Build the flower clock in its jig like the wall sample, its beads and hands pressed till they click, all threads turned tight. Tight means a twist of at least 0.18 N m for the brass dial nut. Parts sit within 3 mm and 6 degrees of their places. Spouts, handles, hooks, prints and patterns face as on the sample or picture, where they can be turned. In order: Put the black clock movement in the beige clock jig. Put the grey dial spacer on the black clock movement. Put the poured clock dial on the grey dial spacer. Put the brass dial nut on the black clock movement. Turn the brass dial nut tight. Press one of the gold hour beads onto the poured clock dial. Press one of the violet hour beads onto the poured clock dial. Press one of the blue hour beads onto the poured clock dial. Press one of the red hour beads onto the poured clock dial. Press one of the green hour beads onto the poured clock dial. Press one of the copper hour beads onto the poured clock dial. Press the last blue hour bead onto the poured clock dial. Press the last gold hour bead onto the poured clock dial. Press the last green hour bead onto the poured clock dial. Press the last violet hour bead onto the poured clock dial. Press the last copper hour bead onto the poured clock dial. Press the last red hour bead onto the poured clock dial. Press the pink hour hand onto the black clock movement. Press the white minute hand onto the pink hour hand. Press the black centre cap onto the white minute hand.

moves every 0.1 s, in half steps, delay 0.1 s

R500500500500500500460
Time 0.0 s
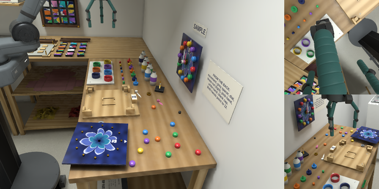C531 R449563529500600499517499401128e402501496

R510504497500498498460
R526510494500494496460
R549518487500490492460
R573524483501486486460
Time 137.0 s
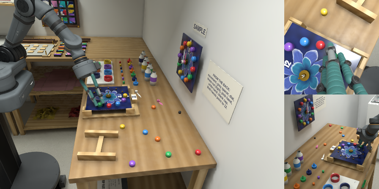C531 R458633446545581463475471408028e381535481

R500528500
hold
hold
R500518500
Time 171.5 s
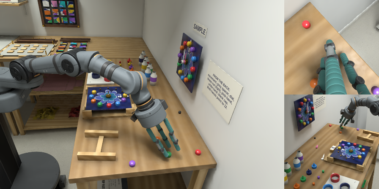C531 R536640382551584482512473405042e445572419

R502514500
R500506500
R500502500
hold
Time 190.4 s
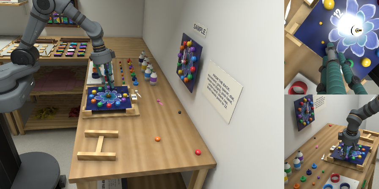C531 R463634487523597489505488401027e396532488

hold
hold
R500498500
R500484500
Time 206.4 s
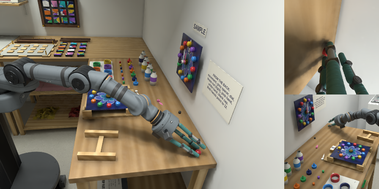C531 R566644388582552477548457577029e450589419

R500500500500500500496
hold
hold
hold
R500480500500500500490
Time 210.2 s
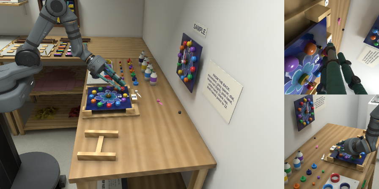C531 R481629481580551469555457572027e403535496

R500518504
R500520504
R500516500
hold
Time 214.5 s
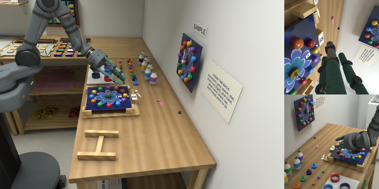C531 R481620482580552470555456571033e396530493

R542512535526502498500
R557514545534500498500
R567516552542500499500
R574516560548502501500
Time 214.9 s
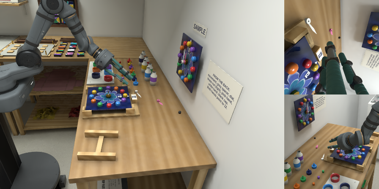C531 R491623490580556480556442559033e401532492

R580514567552502503500
R584510569554500505500
R584508565557500508500
R580506557557502512500
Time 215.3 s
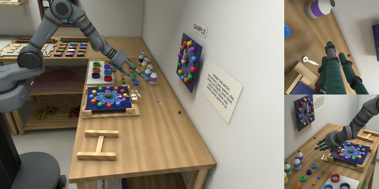C531 R509626504578563501559426532033e412537490

R573506548553504517500
R566506534549504521500
R559506520544506525500e558536460
R552506501538510530500e556540460
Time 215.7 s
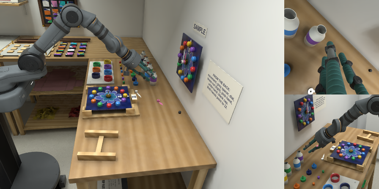C531 R523629513569569522570429502033e425543483

R541508483530516530500e553540457
R534512464526520530500e551540453
R527516446522522531500e547540451
R518516437516526531500e541540453
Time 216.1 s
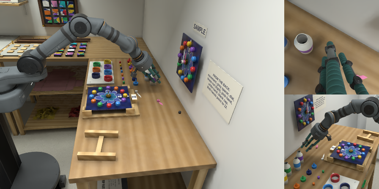C531 R531631508555578529583449479033e436552475

R512516431512528529500e535540458
R507514427508530526500e528534460
R503514428505530522500e524530462
R500512434503528518500e518526469
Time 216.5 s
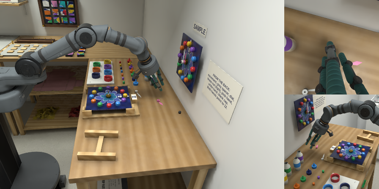C531 R534634493544587524585469457033e444560466

R498508442501524516500e514524475
R497506454501520512500e513520481
R498504464500516508500e507512486
R497504478500510506500e505510492
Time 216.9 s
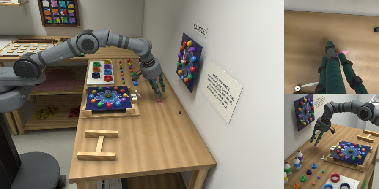C531 R534636481538591518579479442033e447565461

R500500492e502504496
Re500502498
hold
hold
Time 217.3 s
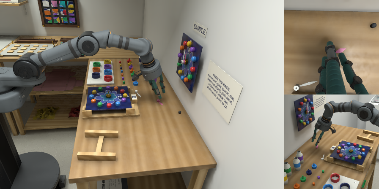C531 R533636479537591517577480440033e448566459

R500510500
R500520502
R500530502
R500532502
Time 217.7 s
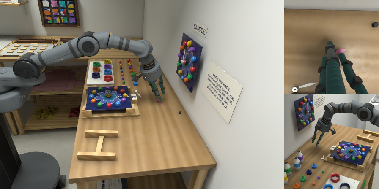C531 R533639479537591517577480440033e448567459

R500528502
R502518502
R500510500
hold
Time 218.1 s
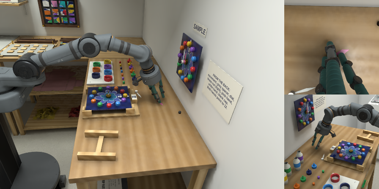C531 R534644479537591517577480440033e448568459

hold
hold
R500500500498500500484
hold
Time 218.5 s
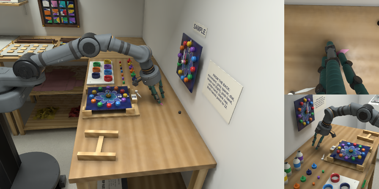C531 R533645479537591517578480440033e448568459

hold
hold
hold
hold
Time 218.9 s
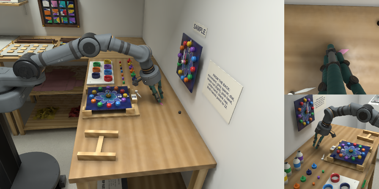C531 R533645479537591516578480440020e448568460

hold
R502502500500500500497
hold
R500500500
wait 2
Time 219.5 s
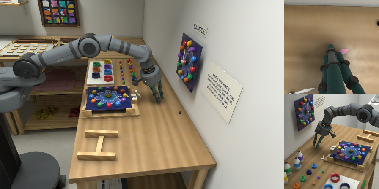C531 R534645479537591516578480440019e449569460

hold
R500486500502496500490
R496468500502490500490
R480458497500480500490
R460456495500470500500
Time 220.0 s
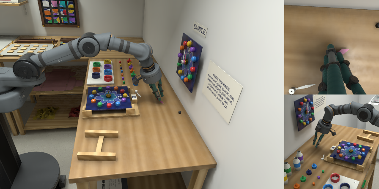C531 R533641479536591519580480444019e448568459

R437460490500464500500
R423466487500462500500
R419470489500460502500
R417472489500460502500
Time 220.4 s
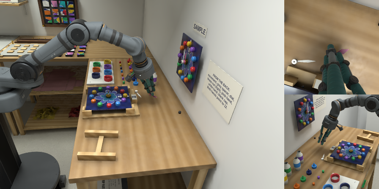C531 R519632477531591527592478467019e441553452

R417476487500460502500
R415478487500460502500
R415480487500460504500
R415482487500460504500
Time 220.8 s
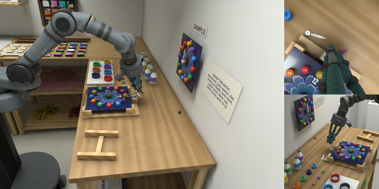C531 R502627474522591535597478495019e431543445

R415482487500460502500
R413482485500460502500
R413482485498460502500
R415484487498462502500
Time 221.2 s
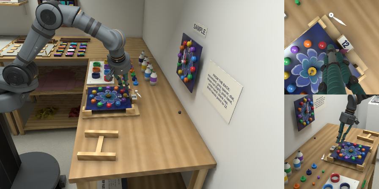C531 R483623471511591540595479523019e422536439

R419488487500462502500
R427492489500466502500
R451502491500476502500
R474510496500486502500
